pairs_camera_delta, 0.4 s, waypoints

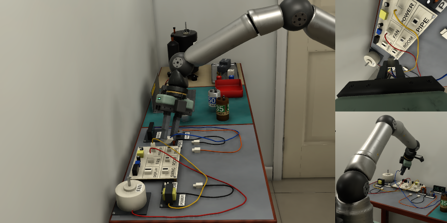R 3 75 1249, -18 98 -3, 84 17 51, 20. Camera 700, -8 -91 -41

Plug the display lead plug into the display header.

position x=-45 y=+30 z=-2 rotation rx=-21.7 ry=+25.3 rz=-6.4 grip=-20
